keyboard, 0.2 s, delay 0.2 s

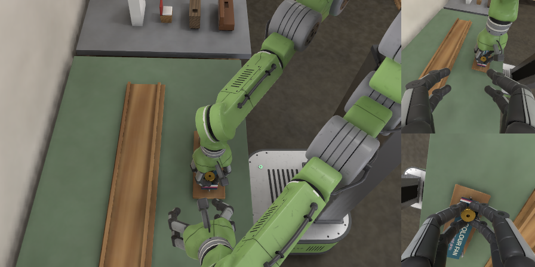R 48 872 432, 0 100 0, -94 0 -33, 3, tips 19 -10 147, 18 10 147, -18 10 147, -18 -9 148. L 14 730 268, -18 70 69, 97 0 25, 67, tips 18 42 147, 18 -41 147, -18 -42 147, -18 42 146. Base. Camera 931, 2 84 55, 100 -3 0

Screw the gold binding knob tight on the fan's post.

R> f1 e8 x3 thumb -1 22 -18 index 0 -27 -28 middle 0 -26 -28 ring 0 27 -29
